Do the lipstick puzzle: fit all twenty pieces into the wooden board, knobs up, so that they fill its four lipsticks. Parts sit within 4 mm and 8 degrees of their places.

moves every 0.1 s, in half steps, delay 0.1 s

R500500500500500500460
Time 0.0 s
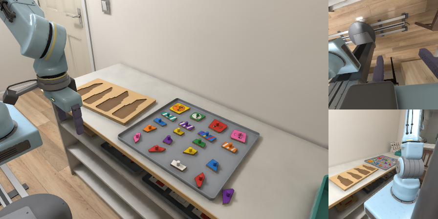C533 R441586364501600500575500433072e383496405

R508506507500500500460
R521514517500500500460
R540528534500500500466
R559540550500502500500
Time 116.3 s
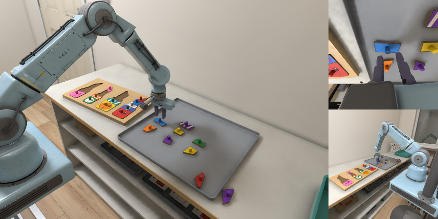C533 R502647459500600500588500452026e452538433

R503524503
R504528501
R502526501500500500495
R503520499
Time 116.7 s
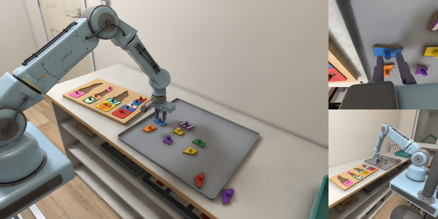C533 R503652460500600500588500452026e454541434

R505514498
hold
hold
R500500500500500500479
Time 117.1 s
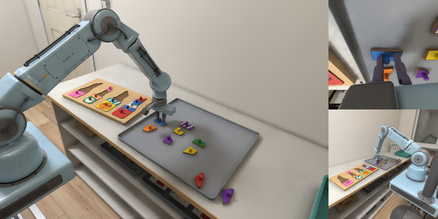C533 R503654459500600500588500452021e455543434

hold
hold
hold
hold
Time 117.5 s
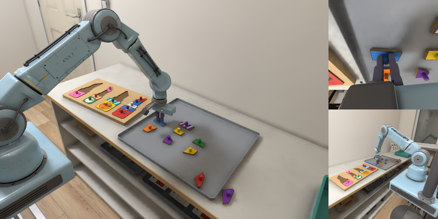C533 R503654459500600500588500452011e455543434

hold
hold
hold
R500478500
R499456502500504500500
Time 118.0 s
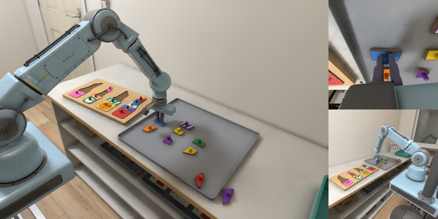C533 R503654459500600500588500452011e455543434

R494446504500522500500
R487454510499542502500
R473462524499562502500e449484529
R455470536499578502500
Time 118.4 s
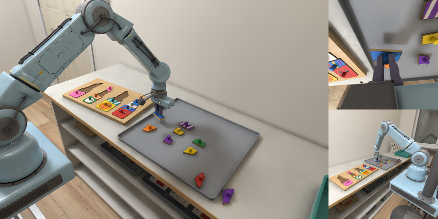C533 R501643461499600500575501433011e450537434

R444478544499584504500
R443488546499584504500
R442496548499582504500
R437500550499584504500
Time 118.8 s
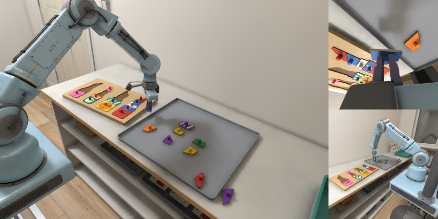C533 R489639470497600501521501402011e436536443

R437500550499584504500
R439500549497584503500
R439500549497584503500
R439500549499584502500
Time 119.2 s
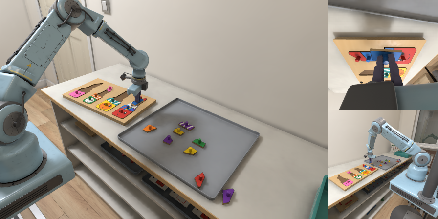C533 R476639481495600501459499409011e421539452

R437500550499584502500e425528532
R437500550499584504500e423532530
R439500549499584504500e427534527
R442500548499586504500
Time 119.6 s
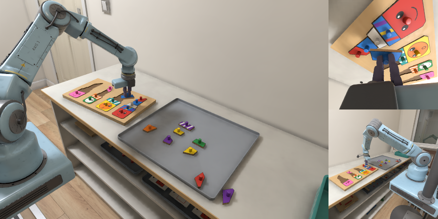C533 R462639492494600503413496451011e405545459

R444504544497584503500
R449508540497582503500
R461514532497570501500
R472522521499554502500
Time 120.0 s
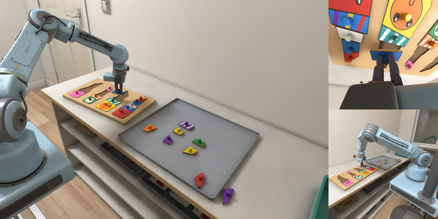C533 R451640502494600505401494511011e391553463

R487530512499530502500
R497534503
R500524500
hold
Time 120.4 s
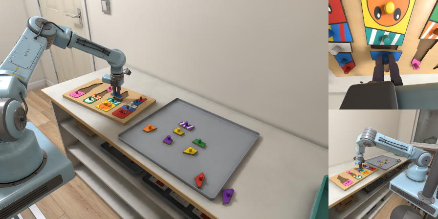C533 R448647504494600505405493530011e387560466

hold
hold
R500504500
R502510501499500502500
R502512501
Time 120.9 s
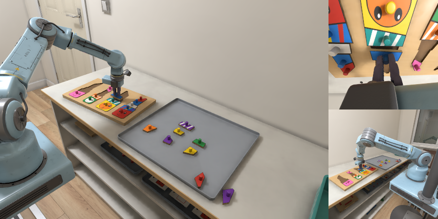C533 R448648504494600505405493530011e387560466

R502510501499500502500
R498506499
R498504499
R498504499
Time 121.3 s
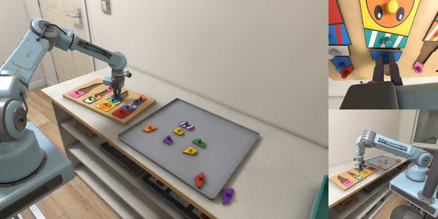C533 R448649504493600505405492530011e388562466

R499504497
R501504498
R503504499
R503504499499500497500
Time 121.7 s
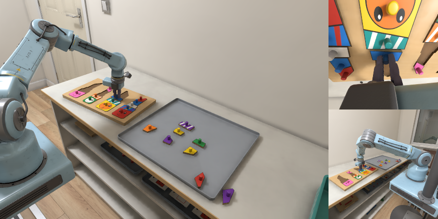C533 R448650504493600505405492530011e388562466

R502506501496500494500
R499508502494500489500
R499508502493500491500
R500504500
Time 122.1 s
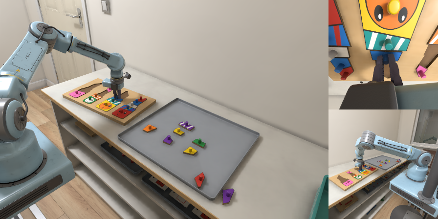C533 R448652504498600501405498530011e386564467

hold
hold
R503502499500500500515
R505502498
hold
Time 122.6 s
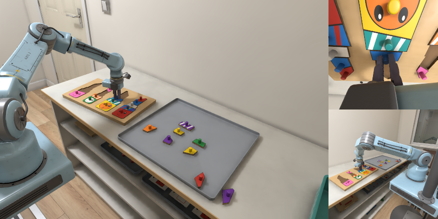C533 R448652504499600500405499530013e385565467

hold
hold
hold
hold
R502472501
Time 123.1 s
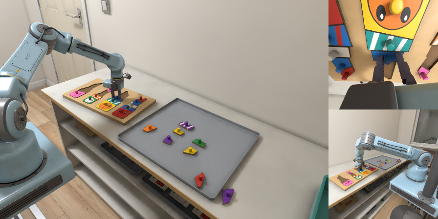C533 R449652503499600500405499530026e385566467

R509446495500498500500
R527444470500490500500
R547458441500480500500e527452485
R568476417500470500500e547454484
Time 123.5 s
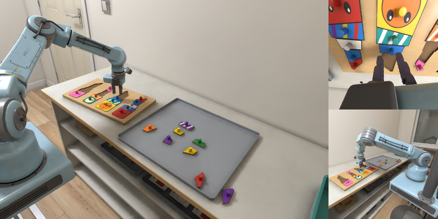C533 R453643499499600500403499525026e387559465

R577492406500462500500e565456483
R583500400500460500500
R584500398500458500500
R582498397500458500500
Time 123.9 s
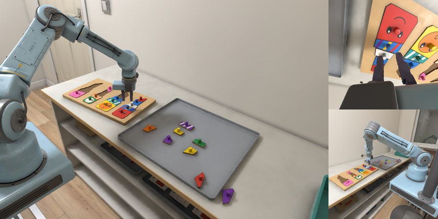C533 R470641478499600501400499497026e400549461

R582498397498460499500
R582500397498458499500
R582502397500458500500
R583500400500460500500e594484454
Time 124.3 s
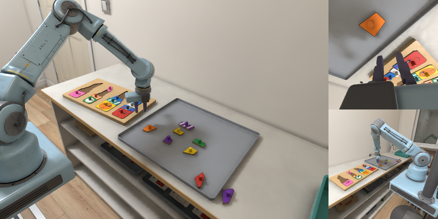C533 R488641456500600500406500466026e420541454

R584498398500460500500e592490448
R581500399499458502500
R582500397500458500500
R581500399500460500500
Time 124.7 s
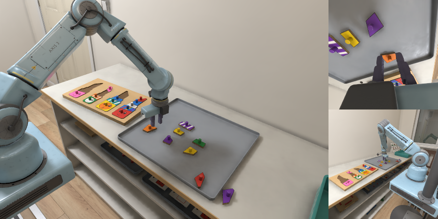C533 R506641433499600500421500438026e441538442

R582500397500460500500
R584500398500458500500
R582500397500458500500
R582500397500460500500
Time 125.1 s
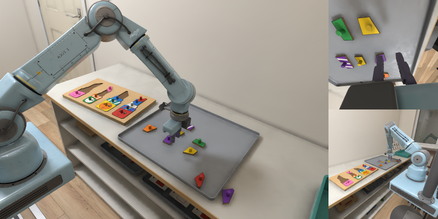C533 R524641411499600500444500417026e460538425

R581500399500460500500e567526425
R581502399501460498500
R583502400501458498500
R581500399500458500500
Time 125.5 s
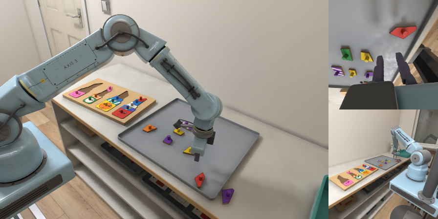C533 R542641389500600500472500404026e475544408

R581502401500458500500
R572514412501460498500
R559526429501462498500
R537534457501466498500
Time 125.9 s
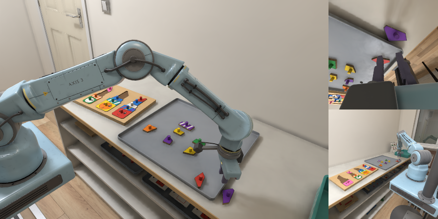C533 R558642368500600500503500400026e486554388

R517536479500474500500
R506522496498486499500
hold
R499498502501500498500
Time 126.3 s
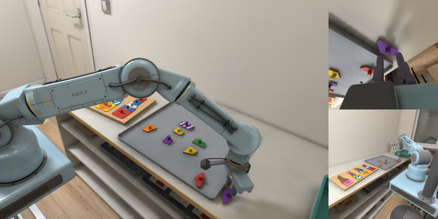C533 R562648364500600500519500402026e490562381

hold
R500502500
R499508497
R500516494
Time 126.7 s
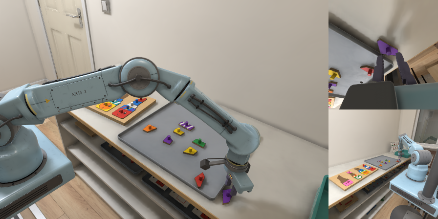C533 R562648364500600500519500402026e490562381

R500526496
R501532498500500500495
R499528497
R500516496
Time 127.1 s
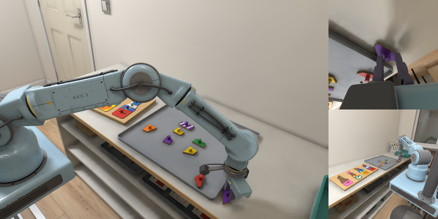C533 R562654363500600500519500402021e491565380

hold
R501502498
R500500500500500500479
R500500500
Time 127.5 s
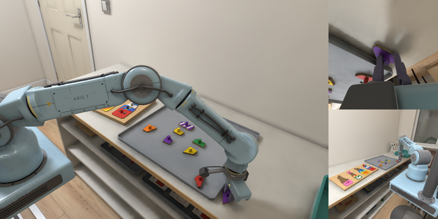C533 R562655362500600500519500402019e492566379

hold
hold
hold
hold
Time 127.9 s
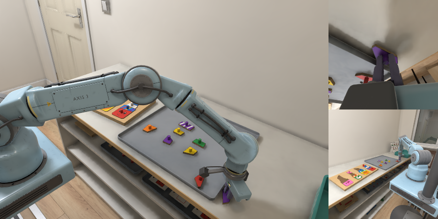C533 R562655362500600500519500402011e492566379

hold
hold
R500476500
R499452504
R488436519500496500500
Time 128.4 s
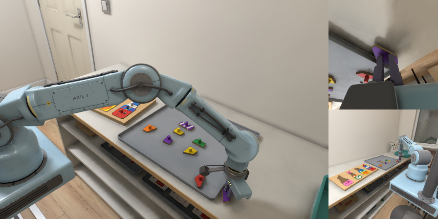C533 R562652362500600500518500402011e491565379

R473436541499490502500e474438537
R451450573501486503500e464430557
R435472599501486503500
R426488610501484503500
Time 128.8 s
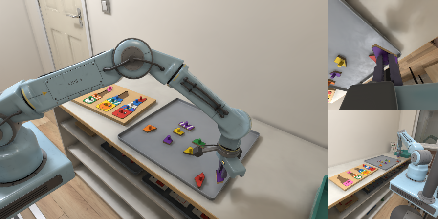C533 R554640374499600501526501403011e486552387

R424496609501484503500
R424500609501484503500
R424500614501484503500
R424500614501484503500
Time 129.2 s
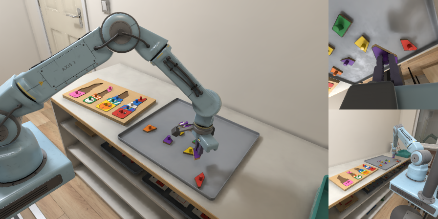C533 R537640398498600501537502407011e476540401

R426500610501484503500
R426500610502484501500e450480560
R425500612504484501500e448484559
R425500612503484503500
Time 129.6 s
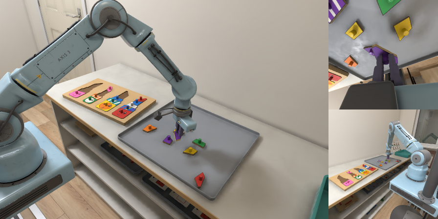C533 R521640423497600502548503413011e465534414

R426498610501484503500
R425500612502484501500
R422500613502484501500
R426500610503484503500
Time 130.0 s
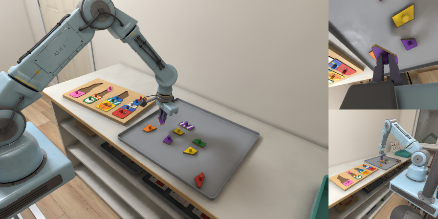C533 R505640447495600503559505419011e453532426

R425500612503484503500
R426502610502484501500
R425500612502484501500
R423500611504484501500e448520550
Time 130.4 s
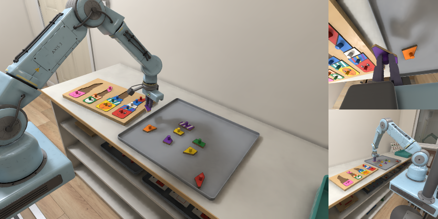C533 R488640472493600504568507427011e443533437

R426500610504484501500
R425500612502484501500
R426500610502486501500
R426502610504484501500
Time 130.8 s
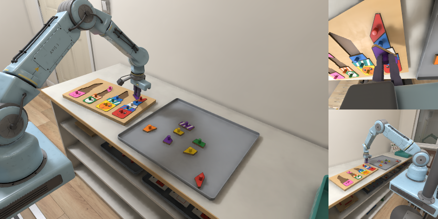C533 R472639496492600504576509436011e432538447

R427504607504484501500
R441514588502488501500
R454524568502490501500
R474534537
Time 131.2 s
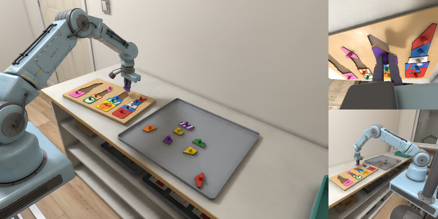C533 R457641518491599505582510444011e424548456

R493534512
R502522501
hold
hold
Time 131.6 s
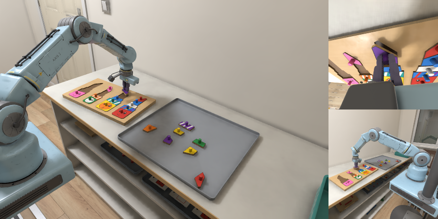C533 R455647521490599505583511445011e423554459

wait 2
R499504497501500498500
R499508497
R498510499
R500512500
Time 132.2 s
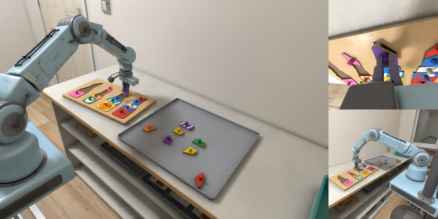C533 R455648520491599506583511445011e423554459

R500512500
R503508499
R503504497499500497500
R503504499496500490500
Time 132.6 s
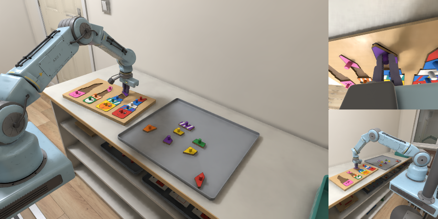C533 R455650520491599506583511445011e423555460

R499506502491500484500
R501508503492500488500
R499508502495500496500
hold
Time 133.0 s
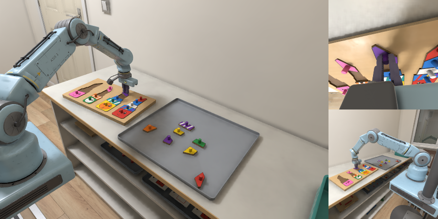C533 R455651520499600501584501445011e419557462

R499502502
hold
hold
R497502501500500500515
R495502502
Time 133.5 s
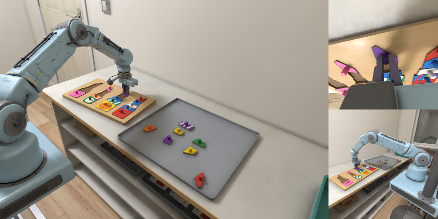C533 R455652521500600500584501445011e419558462

hold
hold
hold
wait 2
R499472502
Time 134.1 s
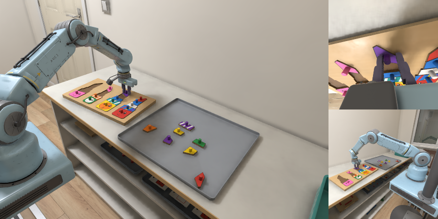C533 R455652521500600500584501445026e418558462

R498446499500502500500
R512442475500514500500
R531458444500528500500e496446477
R549476416500544500500e502446473
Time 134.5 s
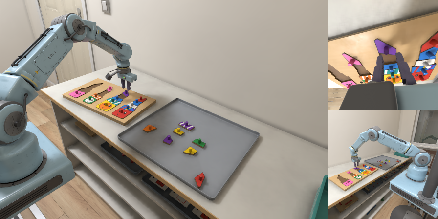C533 R455644519500600501581501442026e417552460

R553490401498552499500e512450470
R560498393498558499500e521456470
R560500395500558500500e522464472
R559500395500556500500
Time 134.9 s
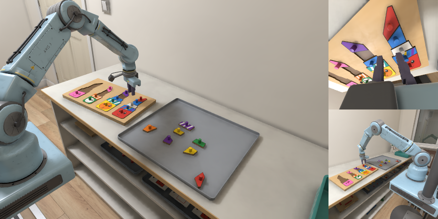C533 R467641498500600500554500416026e420541454

R558500394498556499500
R558498394498556499500
R558498394500556500500
R560500395500556500500
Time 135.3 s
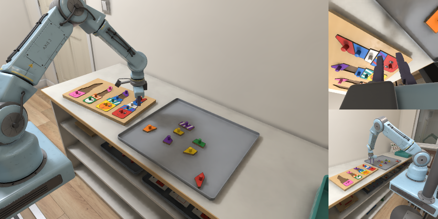C533 R479641475500600500514500401026e426535448

R558504398500558500500
R548510414500556500500
R539518429500554500500
R525528454498548499500
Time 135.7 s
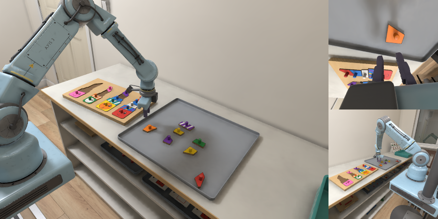C533 R491641454500600501471501404026e435533442

R513532477498538499500
R502520494500520500500e501520513
R501506498
hold
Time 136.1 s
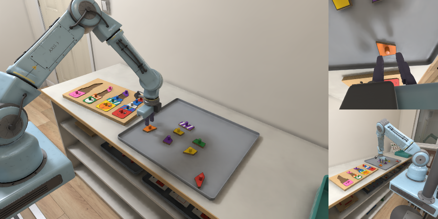C533 R495647447500600500446500416026e438538444

hold
R499512502
R499526502
R500530500
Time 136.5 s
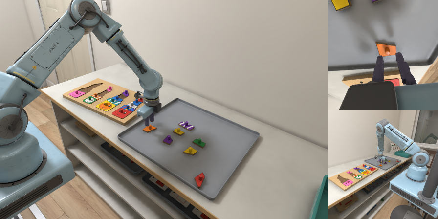C533 R495648447500600500446500416026e438539444

R498526499500500500495
R496520499
R497514497
R499506497
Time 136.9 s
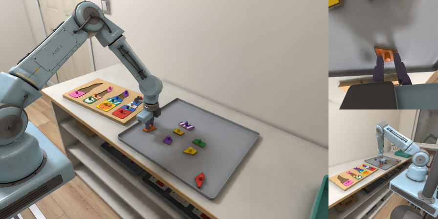C533 R494654447500600500446500416021e440542445

R499502497
hold
R500500500500500500479
hold
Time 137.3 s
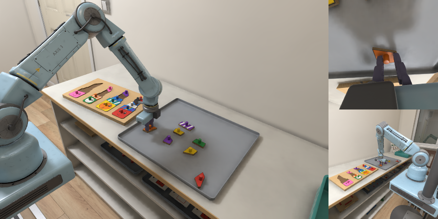C533 R494655447500600500446500416021e441542445

hold
hold
hold
hold
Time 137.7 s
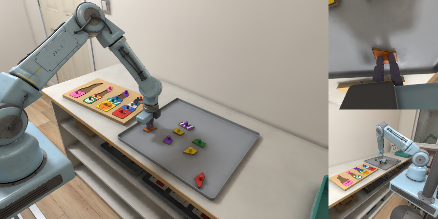C533 R494655447500600500446500416011e441542445

hold
hold
R500476500
R499452502500498500500
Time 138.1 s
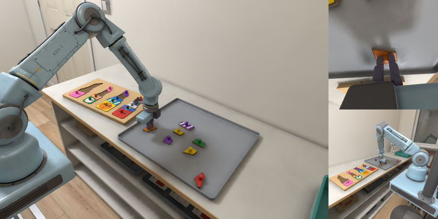C533 R494655447500600500446500416011e441542445

R489438517499484502500
R476442538501466503500
R459456565503450503500
R441474588503438503500
